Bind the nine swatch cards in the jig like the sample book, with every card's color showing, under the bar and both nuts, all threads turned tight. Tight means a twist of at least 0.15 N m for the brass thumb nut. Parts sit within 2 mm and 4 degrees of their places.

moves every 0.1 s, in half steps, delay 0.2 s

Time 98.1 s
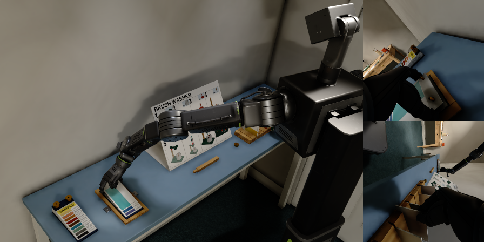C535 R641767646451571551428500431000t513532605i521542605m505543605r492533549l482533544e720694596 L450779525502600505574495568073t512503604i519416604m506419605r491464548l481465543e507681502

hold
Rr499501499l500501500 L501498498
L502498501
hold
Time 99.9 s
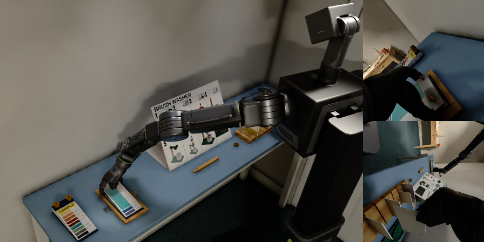C535 R641742646450571550428499431000t513532605i520541605m505543606r491535547l482535543e729678597 L450779524502600505574495567077t513506604i520413604m505419605r491464548l481465543e507681502

R408434409485474526500t503513496i499498500r500501500 L501458498t500501500i500499500m500496500r500502503l501502504
R403442403484472528500 L506436499503500500500i500501500m500501499r500502503l501501503e484446468
R396448402484472528500 L521416506509498494500m500503500l501501503e483434445
R391456406485474526500i498494498m500495497 L544410515518496489500m500502500r500500502
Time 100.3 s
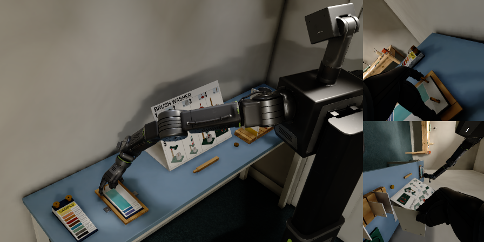C535 R628726634437567539437486423000t513532605i520541605m505543606r491535547l482535543e728676598 L450777524502600505574495567081t513511603i520410604m505408605r491466551l481466546e507679500

R381466409488478523500 L575416526530496480500
R376478412490482520500 L604430538540494473500r500500501l500500501
R369486415490484517500 L626442549550494467500r500500501
R365492417491486516500 L639452554556492465500
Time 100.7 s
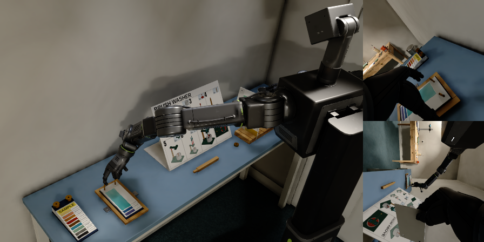C535 R609718617423560523452471417000t514533605i521544606m506544606r491536547l482535543e721685602 L456763527507599514573486567081t513511603i520411604m505410605r492467554l482467549e505668489

R364494418492488514500 L646456559559492461500r500499501
R364496421493488512500 L647456560560492460500
R375496427493488512500 L640450567557492460500
R391496436494490511500 L632444574554494465500
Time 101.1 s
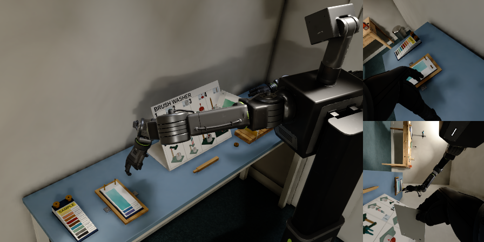C535 R586716603416553513463462415000t514533605i521543606m506544606r491536547l482535543e703696607 L478754537523588543564454561081t513511603i520410604m505410605r492467555l482467550e507662474

R418498449497494508500 L621436588548494469500
R445498467498496506500 L611428598543494472500
R472500481 L603422607539496474500
L599418611536496475500
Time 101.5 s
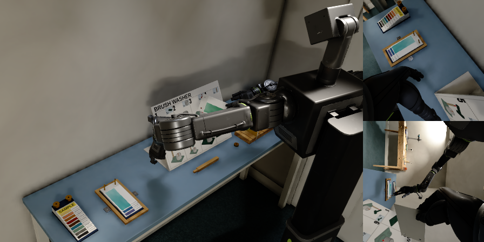C535 R566715591413548506471457414000t514533605i521543606m506544606r491536547l482535543e684703609 L500745550536564568550426544081t513511603i520410604m505410605r492466555l482467550e510660467

L596416612535496476500
L596418612535496476500e479500554
L588424603534496478500
L579432591532496481500
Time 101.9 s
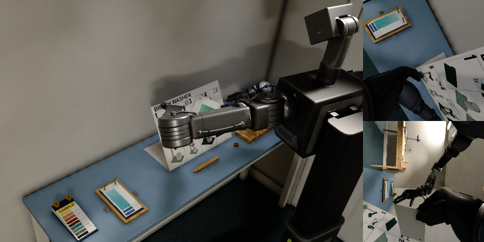C535 R562715589412547505472456414000t514533605i521543606m506544606r491536547l482535543e680704609 L517731568541543580538412528081t513511603i520410604m505410605r492466555l482467550e508661471

L563448569524498485500
L544462548517498490500
L526478525
hold
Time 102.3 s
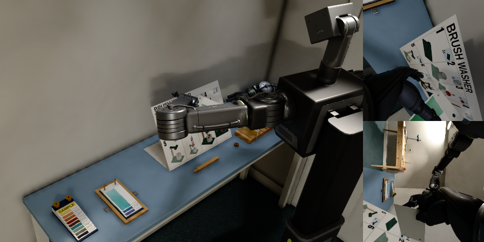C535 R562716589412547505472456414000t514533605i521543606m506544606r491536547l482535543e680704609 L530719585543524587527405513081t513511603i520410604m505410605r492466555l482467550e506661480

hold
hold
hold
hold
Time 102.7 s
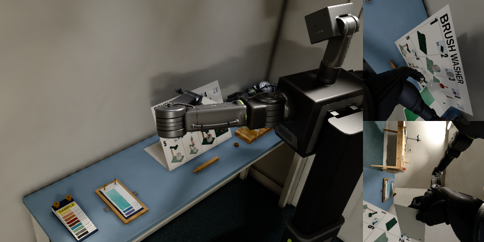C535 R562716589412547505472456414000t514533605i521543606m506544606r491536547l482535543e680704609 L533716588543519588525404509081t513511603i520410604m505410605r492466555l482467550e505661483

hold
hold
Ri498495498m499496498
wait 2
Rt501512495i499497499 L505502504500500497500
L508506509499498494500
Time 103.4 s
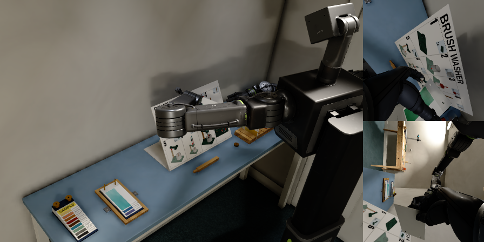C535 R562716589412547505472456414000t514533605i520542606m506544606r491536547l482535543e680704609 L533716588543519588525404509081t513511603i520410604m505410605r492466555l482467550e505661483

L512514517499496492500
L519516524498494489500
L522516531497494490500
L521514536495496494500
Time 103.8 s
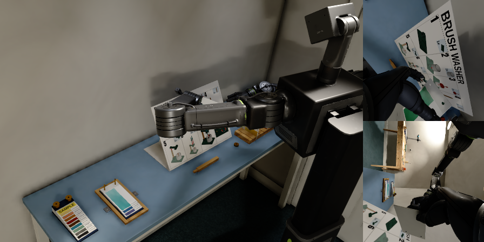C535 R562716589412547505472456414000t513532605i520542606m506544606r491536547l482535543e680704609 L534717589543518589522403509081t513511603i520410604m505410605r492466555l482467550e505662484

L519508532489496502500e495500556
L517502528484496505500
L513496520480496510500
L510494513479498512500
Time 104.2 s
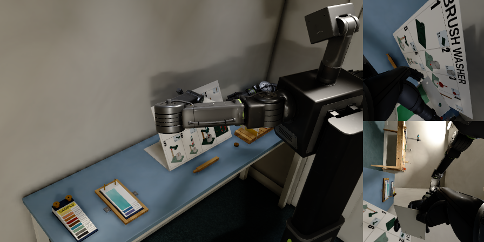C535 R562716589412547505472456414000t513533604i520542606m506544606r491536547l482535543e680704609 L537720595541519589518402513081t513511603i520410604m505410605r492466555l482467550e504664492

L508494509483498510500
L506496505487498508500
L505498504492498504500
L503498500
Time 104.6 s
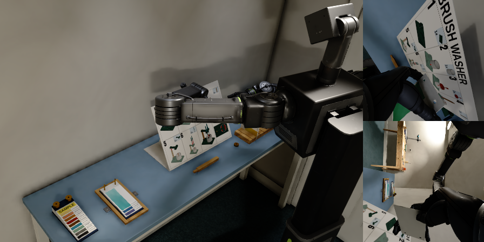C535 R562716589412547505472456414000t513533604i520543606m506544606r491536547l482535543e680704609 L538720598538532587523406524081t513511603i520410604m505410605r492466555l482467550e503662499

hold
hold
hold
hold
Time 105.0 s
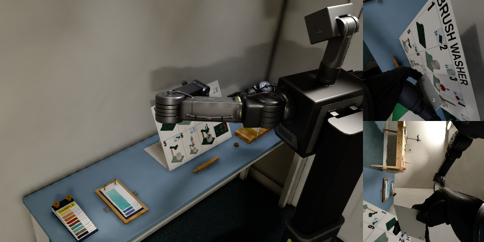C535 R562716589412547505472456414000t513533604i520543606m506544606r491536547l482535543e680704609 L538720598537535586524407528081t513511603i520410604m505410605r492466555l482467550e503662501

hold
Lt500495501i500510501m500506500
Lt500489501m500511500
Li500509501m500506500
Lt500499501i500500501m500505500
Lt500496501i500506501m500501500
Lt500491501i500510501m500503500r500500498l500499498
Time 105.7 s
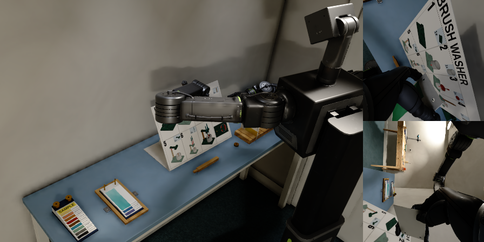C535 R562716589412547505472456414000t513533604i520543606m506544606r491536547l482535543e680704609 L538720598537535586524407528075t513505604i520417604m505419605r492466555l482467550e503662501

Lt500488502i500509501l501500498
Lr500500497l501500498
Ll501500498
Lr500500498
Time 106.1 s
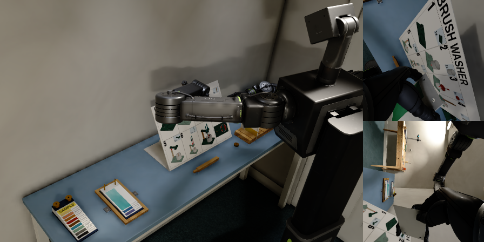C535 R562716589412547505472456414000t513533604i520543606m506544606r491536547l482535543e680704609 L538720598537535586524407528074t513506604i520418605m505421605r492466554l482467549e503662501

hold
Lr500500498l500500498
Rt502509497i500498499
Rt501503499i500499500m500499499
Rt500499500i500501500m500501500 Lr500499498l500499499
Rt500499500m500502500
Rt500499500i500503501m500502500
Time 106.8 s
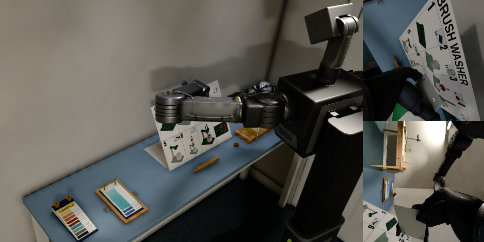C535 R562716589412547505472456414000t513532605i520543606m506544606r491536547l482535543e680704609 L538720598537535586524407528074t513506604i520418605m505421605r492466550l482467545e503662501

Rt500499500i500504501m500503500
Rt500495499i500509500m500506500r500499501l500499501
Rt500491500i499510499m500509500r500499504l500500502
Rt500494500i500511499r500499503l500498504
Ri500507500r500499506l500499502
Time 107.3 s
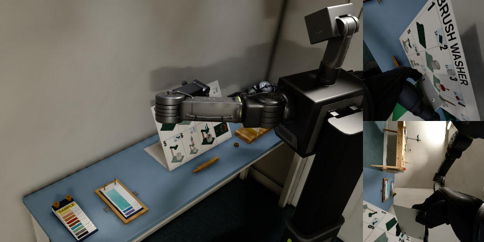C535 R562716589412547505472456414003t513530605i520545606m506547605r491536547l482535543e680704609 L538720598537535586524407528074t512505604i520418605m505421605r492465549l482466544e503662501

Ri501503500r500499504l501498503
Rr500499504l501499503
Rr500500502 Lt502490501i499508501r500499499l500499499
hold
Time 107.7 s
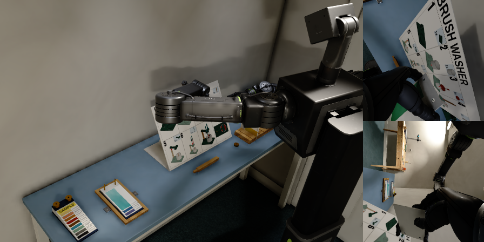C535 R562716589412547505472456414020t513523605i519555606m506555605r492534552l481533546e680704609 L538720598537535586524407528074t512505604i520418605m505421605r492465549l482466544e503662501

Rl500500501
hold
hold
R503498500
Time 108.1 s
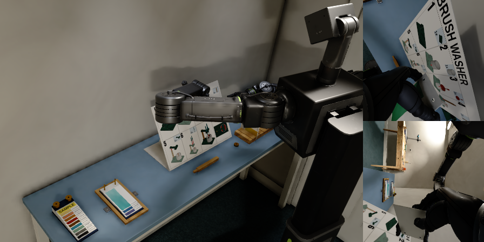C535 R562716589412547505472456414020t513523605i520555605m506555606r492534555l482532549e680704609 L538720598537535586524407528073t513505604i520418604m505421605r492465548l482465544e503662501

R506496499
R516492499
R528486499
R549482504 L499502494499502502500
R568480513501502498500 L494506485496502502500
R588486533504506495500 L476516465492502504500
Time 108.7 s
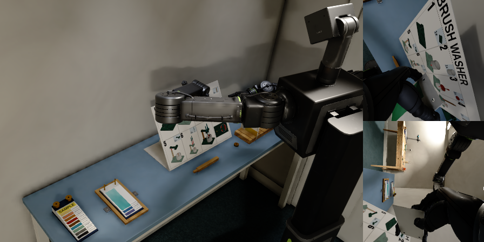C535 R564715589412547505472456415020t513523605i520555605m506555606r492534555l482532550e682703609 L538720598537535586524407528073t513505604i520418604m505421605r492465548l482465544e503662501

R603494552506508492500 L460526443487504508500
R618504573507512488500 L439542415482504511500
R627510584508512486500 L423552393476506515500
R631516592509514484500 L412560380474508515500
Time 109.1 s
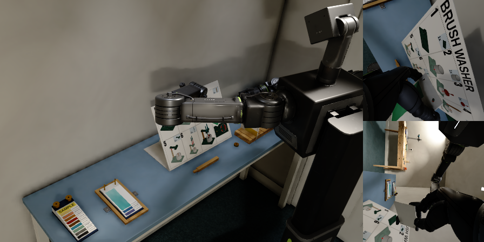C535 R577712594413549508468458415020t513523605i520555605m506555606r492534555l482532550e695698609 L535723594537539584526409531073t513505604i520418604m505421605r492465548l482465544e503662497

R630520597509514484500 L409562375472508517500
R627528600509516484500 L407564373472508517500
R625536600510516483500 L406564375471508518500
R619548601510516483500 L405564377468508519500
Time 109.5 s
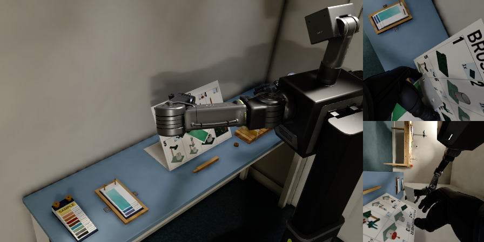C535 R598715610418555517459466416020t513523605i520555605m506555606r492534555l482532550e714690605 L521733575537554576535416542073t513505604i520418604m505421605r492465548l482465544e505662483

R616556602512518481500 L401560381467508520500
R612564604510518480500 L394556388463510522500
R611568603510520480500 L387552398458512526500
R611568603512518481500 L377550408452514531500
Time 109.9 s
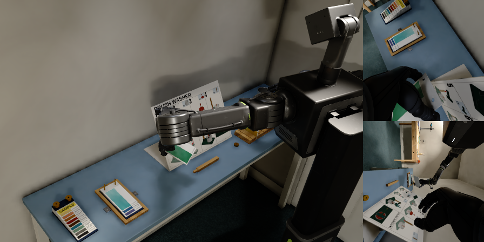C535 R619722627426561528448475418020t513523605i520555605m506555606r492534555l482532550e724682600 L505744554534569564546429553073t513505604i520418604m505421605r492465548l482465544e508661472

R611568603513520480500 L369546418448514533500e485508544
R609570601513518480500 L366544422444514535500e482512564
R604572598512518481500 L365542427444516535500
R593574587510516483500 L373544433446516535500t500491501
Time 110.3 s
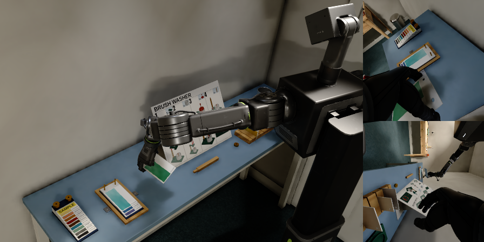C535 R637734645437567539438486423020t513523605i520555605m506555606r492534555l482532550e727680598 L484754536526588541560452564073t513505604i520418604m505421605r492465548l482465544e507662474

R577574570508514486500 L387550441453514533500
R554572548506510489500 L415554454464510525500
R534568528503508492500 L441554469476506519500
R518554513 L468548483486504512500
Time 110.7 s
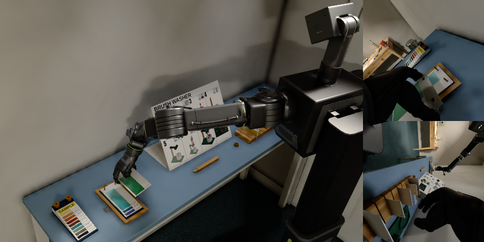C535 R653746660447570548430497428020t513523605i520555605m506555606r492534555l482532550e724684599 L462762523511599510572485568073t513505604i520418604m505421605r492465548l482465544e505666486

R508538503 L486538495
R504522498 L497524500
R502510497 L502512501
hold
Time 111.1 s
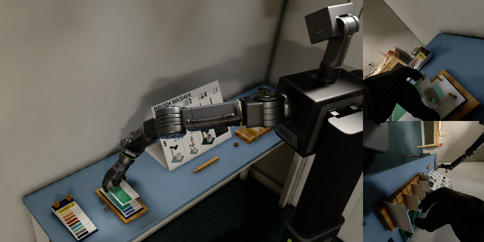C535 R657755665451571551428499431020t513523605i520555605m506555606r492534555l482532550e720689600 L454771519503600499574498567073t513505604i520418604m505421605r492465548l482465544e505672494

hold
L501500498
hold
hold
hold
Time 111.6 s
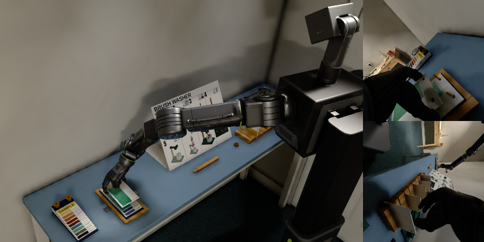C535 R658757664451571551428500431020t513523605i520555605m506555606r492534555l482532550e720690600 L454772519503600499574499567073t513505604i520418604m505421605r492465548l482465544e505674496

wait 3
R501504498 L498498503
R501512498 L494500508498500499500
R501524498 L489500514497498498500
R501534498 L484502521
R501540498 L483502522496498499500
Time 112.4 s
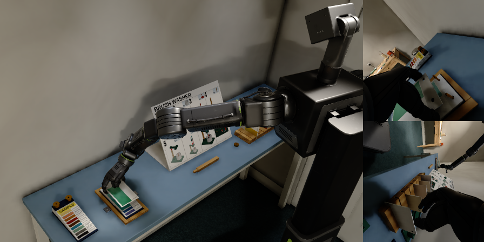C535 R657758664451571551428500431020t513523605i520555605m506555606r492534555l482532550e719690600 L453773520503600498574499567073t513505604i520418604m505421605r492465548l482465544e505674496

R500540497 L486502522496498499500
R501532498 L491502516496498499500
R501522498 L494502508
R501512498 L498504503
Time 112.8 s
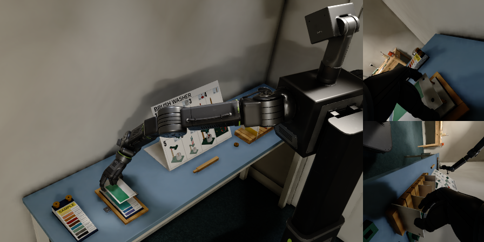C535 R657765664451571551428500431020t513523605i520555605m506555606r492534555l482532550e716694600 L451773523504600496573500568073t513505604i520418604m505421605r492465548l482465544e506677502

hold
L501506498
L501506498
L501508498
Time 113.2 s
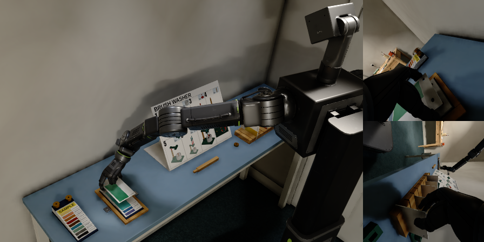C535 R657767664451571551428500431020t513523605i520555605m506555606r492534555l482532550e714696600 L450774524504600495573500568073t513505604i520418604m505421605r492465548l482465544e507679505

L501506498
L501504498
hold
hold
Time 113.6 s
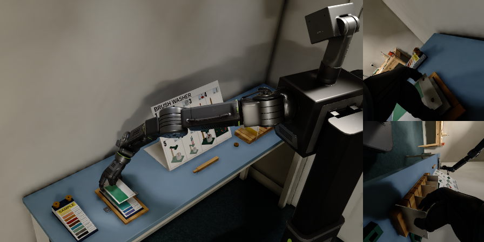C535 R657767664451571551428500431020t513523605i520555605m506555606r492534555l482532550e714696600 L450775524504600495573500568073t513504604i520418604m505421605r492465548l482465544e507680506

hold
hold
hold
R500498497
hold
hold
R501498498500498500500
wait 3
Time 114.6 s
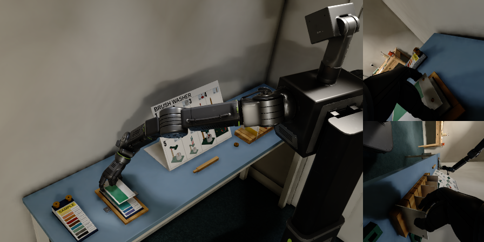C535 R657767664451571551428500431020t513523605i520555605m506555606r492534555l482532550e714696600 L450776524504600495573500568073t513504604i520418604m505421605r492465548l482465544e507680506

Rt500506500i500495500m500494500 L501502498t501490502m500502500
L501504498
Ri500495500m500494500 L501508498i499508501
Rt499505500i500494500m500494500 L501510498t501489502r499499499l500500499
Rt499505500i500495500m500494500 L503512500
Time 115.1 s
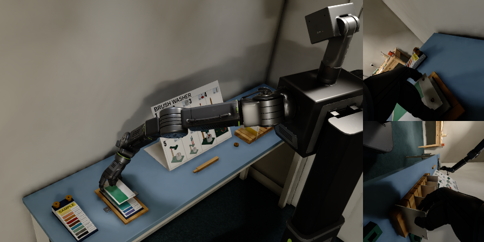C535 R657767664451571551428500430012t513527605i520552606m506551606r492534555l482532550e714696600 L450776524504600495573500568073t513505604i520418604m505421605r492465548l482465544e508680506

Rt500505500i500494500m500494500 L503512500
Rt500506500i500494500 L501510498
Rt500503498i499498499m499498498 L501508498
Rt501508497i499498498m499496497r500500499l500501499
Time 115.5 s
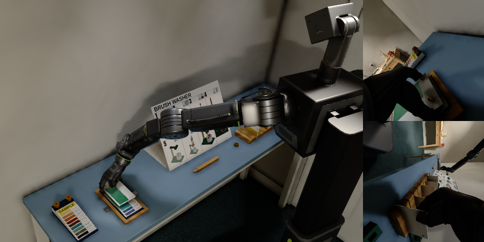C535 R657767664451571551428500430001t512532605i520546606m506545606r492534555l482532550e714696600 L450778524504600495573500568073t513505604i519418604m505421605r491464547l481465543e508682507

R500500497t501510496i498497498m499495497r500500497l501500498
hold
Rl501501498
Rr500500498l501500498
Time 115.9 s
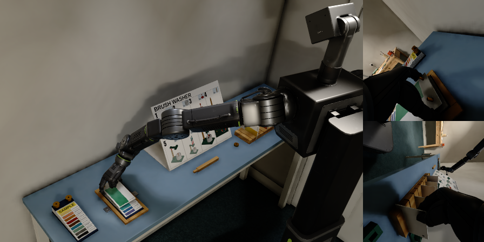C535 R657767664451571551428500430000t512533604i520545605m505544605r492534554l482533549e714696600 L450779524504600495573500568073t513505604i519418604m505421605r491464547l481465543e509683508

Rr500500498
Ri500497499r500500498l500500498
hold
Rr500500498l500500498
hold
L501500498
Rr500501498l500501499
hold
